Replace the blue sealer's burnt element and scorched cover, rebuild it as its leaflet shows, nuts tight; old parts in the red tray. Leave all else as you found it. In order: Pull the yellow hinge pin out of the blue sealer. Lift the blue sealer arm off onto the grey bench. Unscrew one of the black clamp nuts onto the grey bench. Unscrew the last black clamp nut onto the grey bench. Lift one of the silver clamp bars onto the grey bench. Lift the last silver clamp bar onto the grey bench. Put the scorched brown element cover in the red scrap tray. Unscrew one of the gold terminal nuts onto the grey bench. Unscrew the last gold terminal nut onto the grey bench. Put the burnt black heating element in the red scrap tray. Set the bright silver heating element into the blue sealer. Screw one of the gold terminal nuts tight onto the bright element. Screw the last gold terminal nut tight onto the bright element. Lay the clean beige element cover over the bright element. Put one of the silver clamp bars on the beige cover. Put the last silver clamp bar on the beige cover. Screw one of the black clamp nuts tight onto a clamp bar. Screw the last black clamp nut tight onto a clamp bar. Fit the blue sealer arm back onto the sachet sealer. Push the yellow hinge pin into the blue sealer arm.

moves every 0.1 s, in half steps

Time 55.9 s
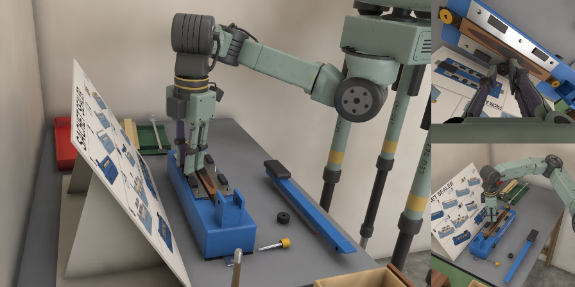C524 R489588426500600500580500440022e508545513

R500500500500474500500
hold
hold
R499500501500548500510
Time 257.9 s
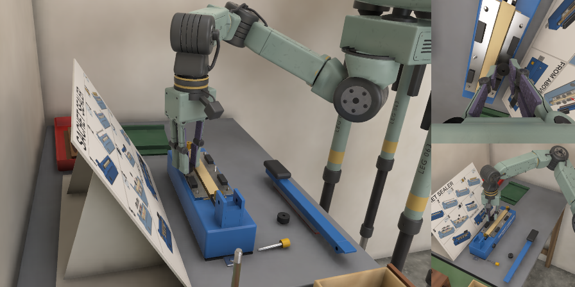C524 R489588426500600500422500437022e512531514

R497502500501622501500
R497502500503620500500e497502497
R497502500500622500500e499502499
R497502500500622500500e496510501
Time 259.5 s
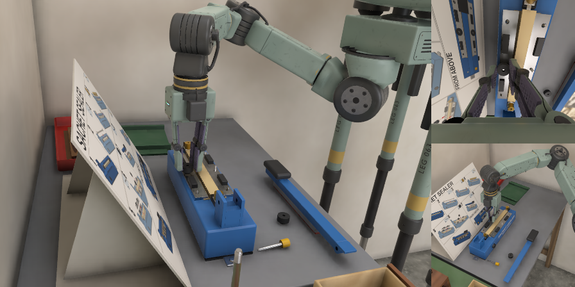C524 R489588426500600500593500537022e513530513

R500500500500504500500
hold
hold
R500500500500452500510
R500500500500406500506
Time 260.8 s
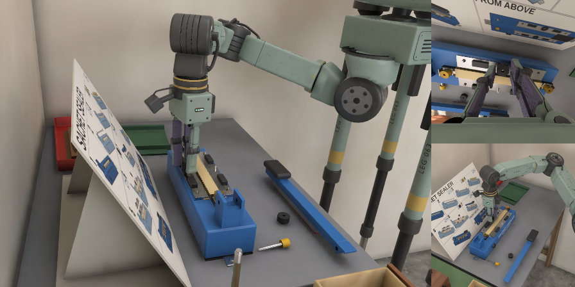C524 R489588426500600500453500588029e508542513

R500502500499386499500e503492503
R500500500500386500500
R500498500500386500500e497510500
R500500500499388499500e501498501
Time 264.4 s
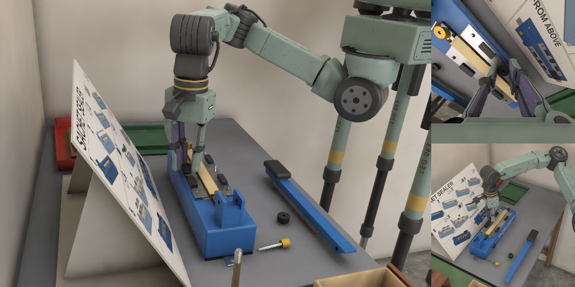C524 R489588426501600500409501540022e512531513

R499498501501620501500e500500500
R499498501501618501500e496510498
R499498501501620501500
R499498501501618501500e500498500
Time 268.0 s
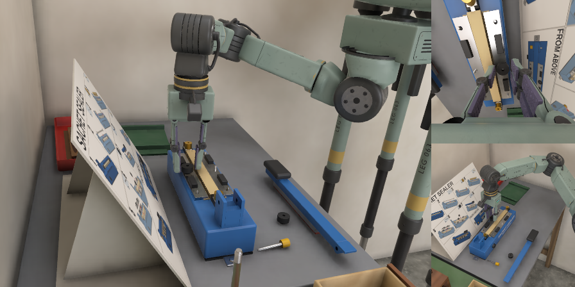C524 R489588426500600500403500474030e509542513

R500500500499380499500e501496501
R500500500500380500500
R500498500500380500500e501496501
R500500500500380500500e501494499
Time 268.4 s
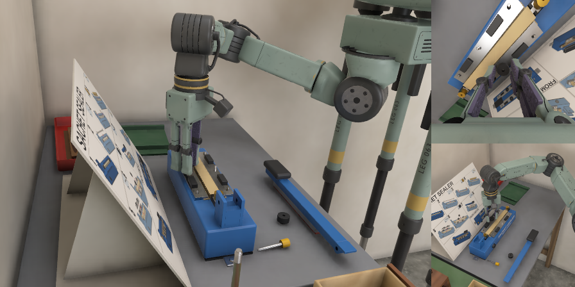C524 R489588426500600500458500409030e508542513

R499500501500380500500
R500500500500380500500e500500500
R500502500500382500500e501494499
R500500500500382500500
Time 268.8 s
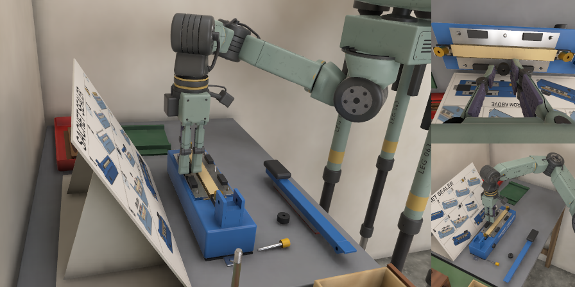C524 R489588426500600500534500406030e509542513

R500500500499382499500
R500500500500388500500
R500500500500430500500
R501500499500472500500
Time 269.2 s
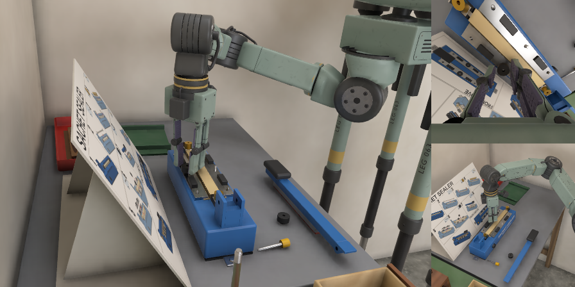C524 R489588426500600500589500454030e507547513

R500500500
hold
R500500500500508500489
R500500500500550500500
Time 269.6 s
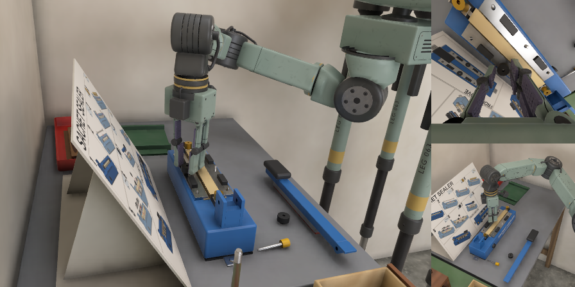C524 R489588426500600500586500449026e507547513

R500500500500594500500
R500500500500614500500
R500500500500620500500e511460503
R500500500500620500493
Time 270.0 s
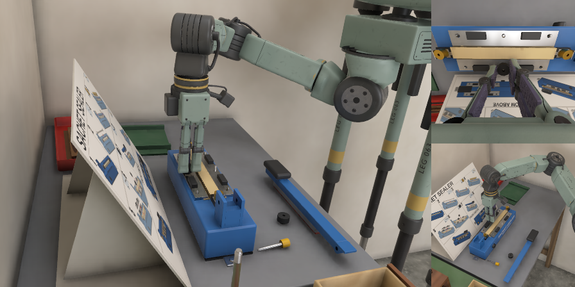C524 R489588426500600500530500405023e509541514

R500500500501618501504
R500500500503620500500
R500500500501618499500
R499500499500618500500e510474499
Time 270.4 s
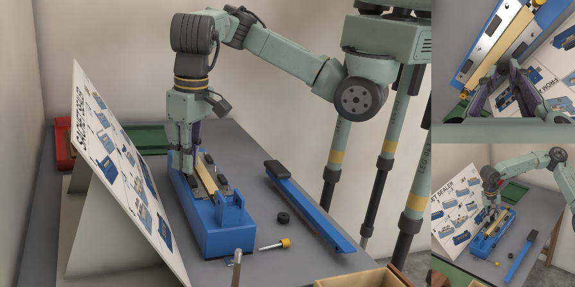C524 R489588426500600500437500422022e512533514

R499500499501618501500e503494500
R497500500501618501500
R497500500500620500500e499502499
R499500501500620500500
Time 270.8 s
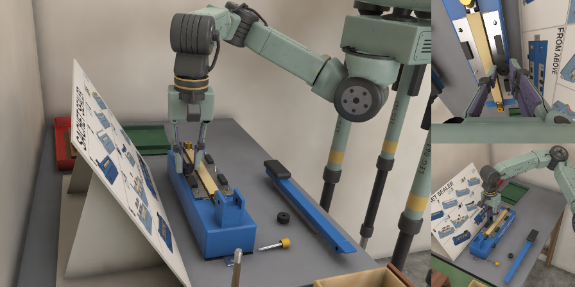C524 R489588426500600500401500487022e512531513

R499500501501620501500e499504501
R499500501501620501500e500500500
R499500501501620501500e496512501
R499500501501618501500
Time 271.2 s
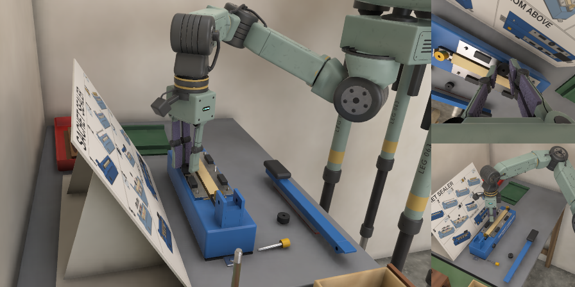C524 R489588426500600500436500576022e512532514

R499500501501618501500e500498500
R499500501501618501500e499502499
R499500501501618499500e497508500
R499500501501622499500e499502499
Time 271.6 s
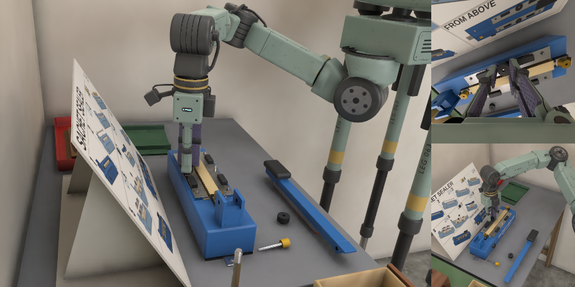C524 R489588426500600500517500599022e512532514

R500500503503620500500e501494499
R500500503501622501500e500500500
R500500503503618500500
R500500503501620499500
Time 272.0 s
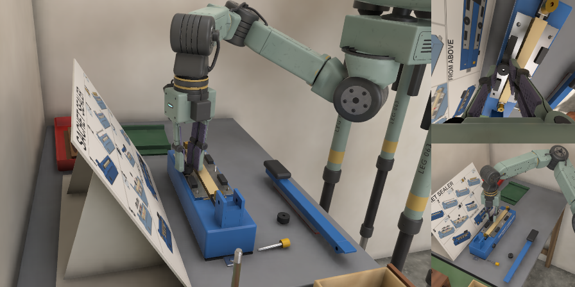C524 R489588426500600500587500549022e512531513

R500500503500612500500e514466498
R501500501500570500500
R500500500501524499500
hold
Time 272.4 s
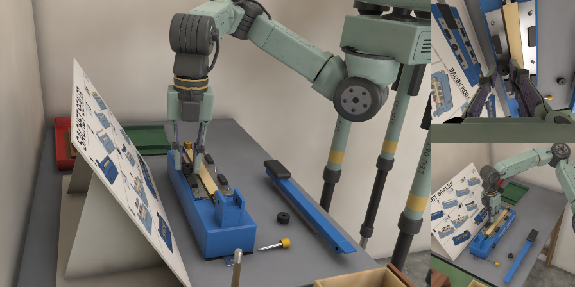C524 R489588426500600500600500509022e514526513

R500500500500500500500
hold
R501500501500492500510
R501500501500450500507
R500500500500406500500
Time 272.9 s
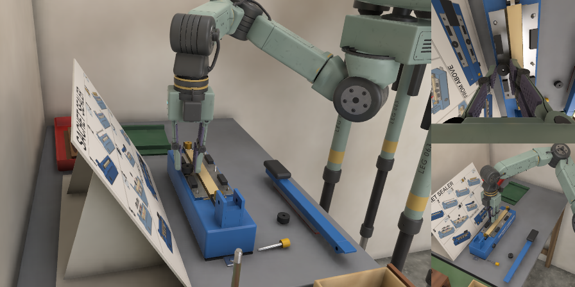C524 R489588426500600500599500515025e514527513

R500500500500384500500
R500500500500380500500
R500500500500378500500e483546500
R500500500500382500500
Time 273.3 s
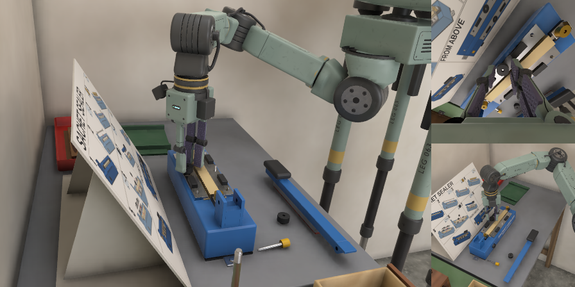C524 R489588426500600500544500590030e511536514

R500500500500380500500
R500500500500378500500
R500500500500378500500e494518497
R500500500500378500500e500500500
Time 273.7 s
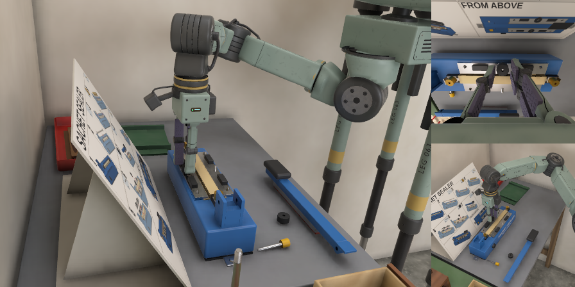C524 R489588426500600500459500591030e509542513

R500500500500378500500
R500500500500378500500e501492499
R500500500500380500500
R500498500500380500500e497510500
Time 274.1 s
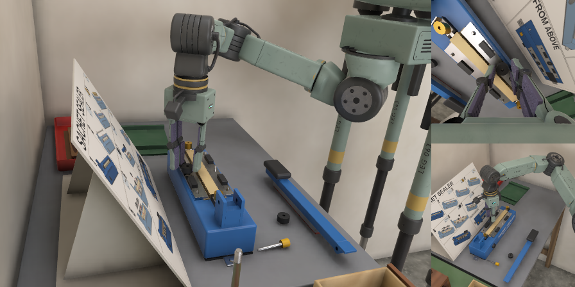C524 R489588426500600500406500535030e509542513

R501500499499380499500e501496501
R500502500500378500500
R501500501500380500500e501498501
R500500500500380500500e503492500
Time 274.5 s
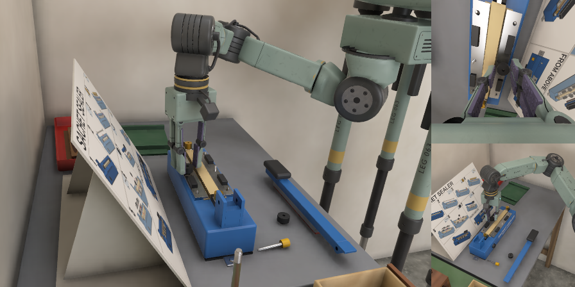C524 R489588426500600500420500439030e508542513

R499500501500382500500
R500500500500378500500e499502499
R500500500500380500500e501492499
R500498500500380500500
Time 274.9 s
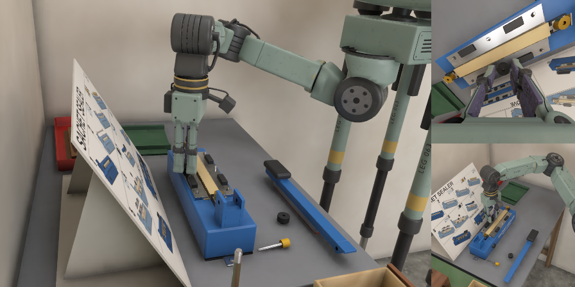C524 R489588426500600500497500400030e509542513

R500500500500380500500e501496501
R500502500500386500500
R501500501500426500500e501498501
R500500500
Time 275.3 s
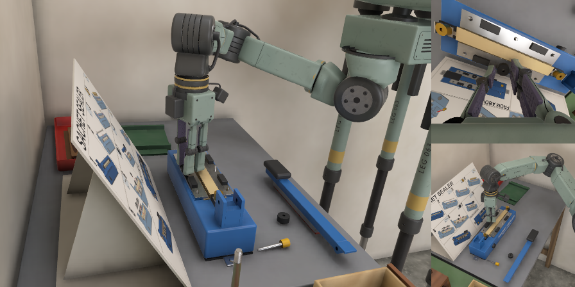C524 R489588426500600500565500424030e509542513

hold
R500500500500500500500
hold
R500500500500508500488
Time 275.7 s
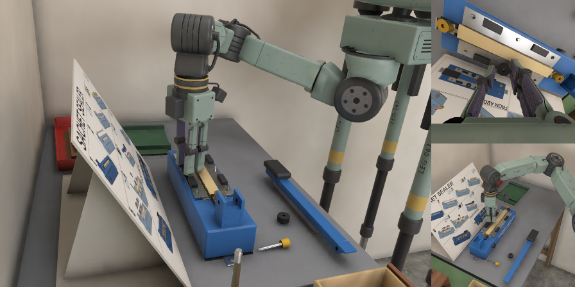C524 R489588426500600500566500425030e509542513

R500500500500550500500
R500500500500596500500
R500500500500616500500
R500500500500620500500
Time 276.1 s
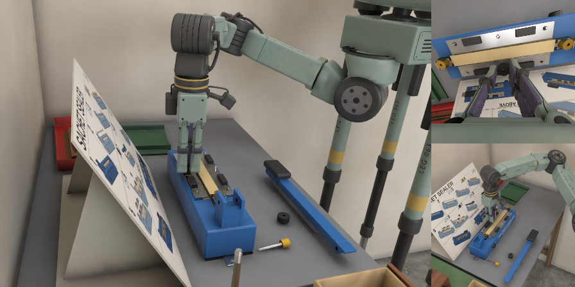C524 R489588426500600500505500400023e510538514

R500500500500620500492
R497500500500622500500
R497500500501622501500e504484496
R497500500503622500500e501494499
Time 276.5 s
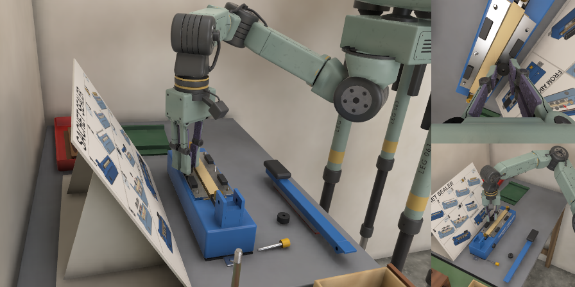C524 R489588426500600500424500435022e512532514

R499500501500620500500e497506500
R499500501500620500500
R499500501501624501500e500500500
R499500501503622500504e500500497
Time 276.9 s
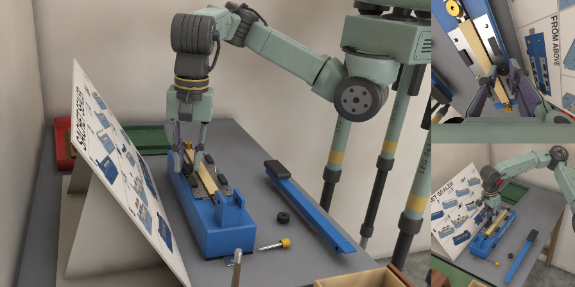C524 R489588426500600500402500518022e512531514

R499500501501622499500e496510498
R499500501500620500500e500500500
R499500501501622501500e500498500
R499500501501622501500e500500500
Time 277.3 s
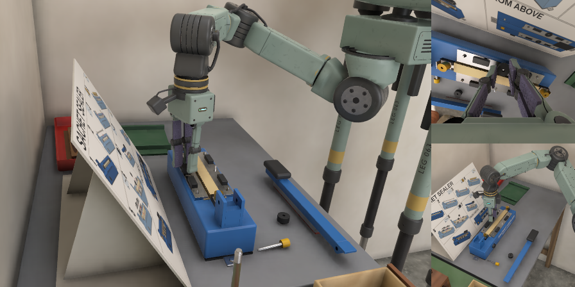C524 R489588426500600500451500587023e512532514

R499500501500622500500e500502500
R501500501500624500500e500502500
R500500500501622499500e501492499
R500500500501624499492e499500499
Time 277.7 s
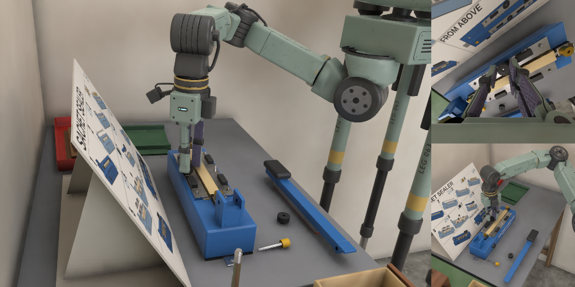C524 R489588426500600500537500593023e512531514

R499500501500626500500e503492500
R500500500501618501500e499502499
R500500500501582501500e496510498
R499500499500542500500
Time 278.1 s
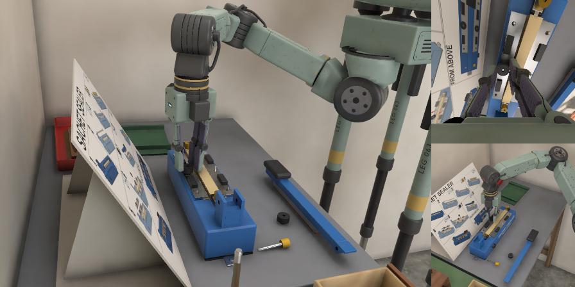C524 R489588426500600500588500548023e512532514

R500500500500520500500
R500500500500510500500
hold
hold
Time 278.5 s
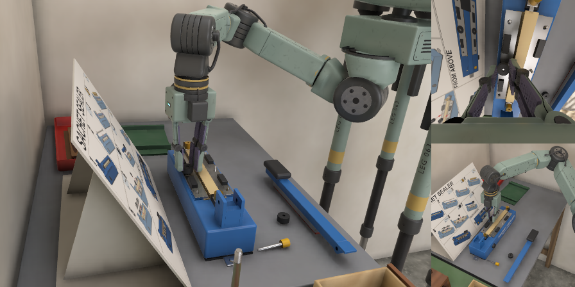C524 R489588426500600500591500542022e512532513

R500500500500500500510
hold
hold
hold
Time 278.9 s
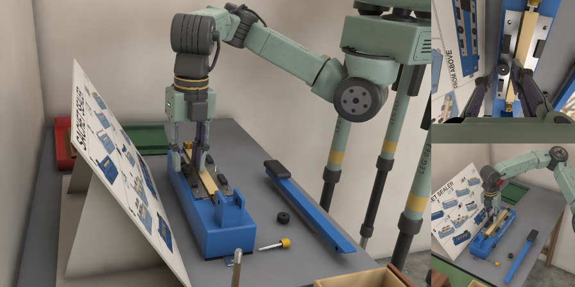C524 R489588426500600500591500542033e512532514

R500498500
R500488500
R501476501500498500500
R509472497500488500500
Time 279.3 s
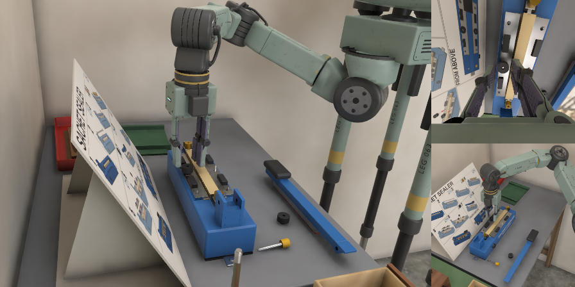C524 R489585426500600500590500543033e512531513

R519476493500472500500
R536488488500444500500
R550496486501420499500
R563500482501402499500e483528488
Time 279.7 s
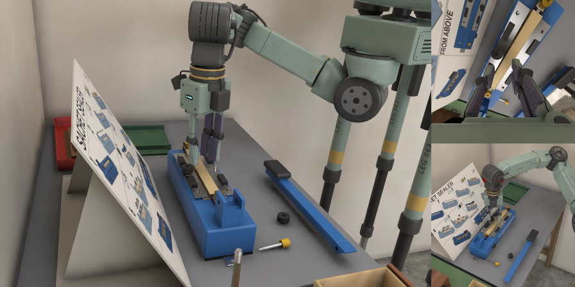C524 R498582424500600500561500579032e512532512

R571500479499390499500e479538484
R574500479499386499500
R571504479500386500500
R571516479501386499500e488508473
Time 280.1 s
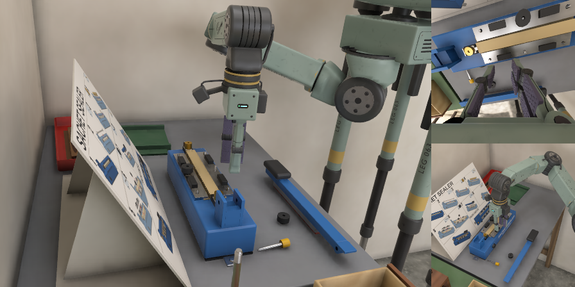C524 R511583419499600500492500600032e507539508

R574532479501384499500e487512471
R574554479501386499500
R571572479500388497500
R567568480499394499500
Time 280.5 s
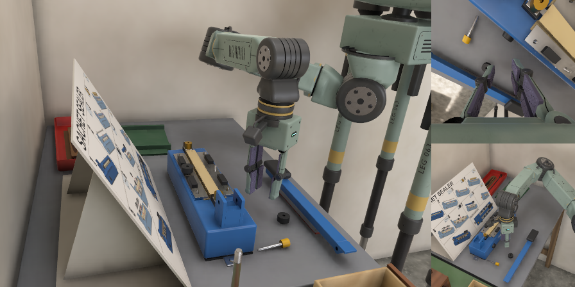C524 R529596414500600501414500551032e503545501

R561548483499404499500
R546524487499428499500
R530510491499450499500
R516500496500474500500
